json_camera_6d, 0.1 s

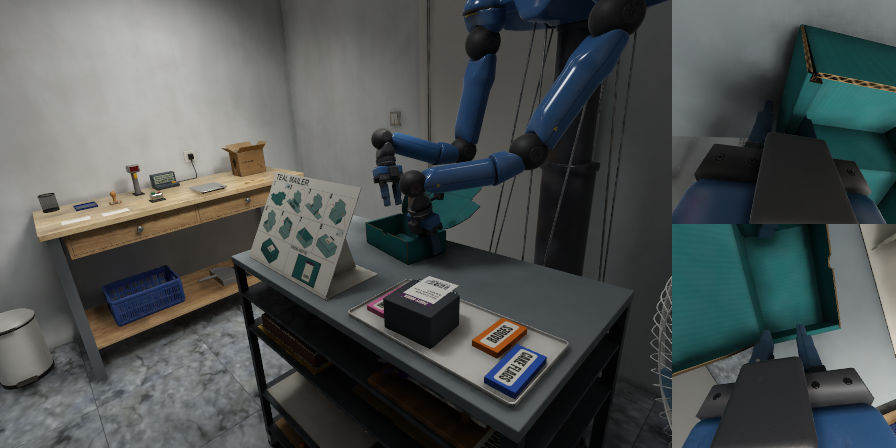R 195 -76 1300, 16 99 -7, -91 11 -41, 35. L 290 71 1147, 35 81 46, -47 -27 84, 31. Base. Camera 500, -9 -94 -33
{"right": {"position": [0.195, -0.076, 1.300], "rotation": [0.392, -0.129, -0.911, -0.907, 0.113, -0.406], "gripper": 0.035}, "left": {"position": [0.290, 0.071, 1.147], "rotation": [-0.808, 0.512, -0.291, -0.474, -0.273, 0.837], "gripper": 0.031}, "base": [0.000, 0.000, 0.000]}

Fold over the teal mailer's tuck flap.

{"right": {"position": [0.171, -0.062, 1.307], "rotation": [0.364, -0.217, -0.906, -0.892, 0.198, -0.406], "gripper": 0.075}, "left": {"position": [0.285, 0.037, 1.131], "rotation": [-0.850, 0.399, -0.343, -0.479, -0.317, 0.819], "gripper": 0.031}, "base": [0.000, 0.000, 0.000]}
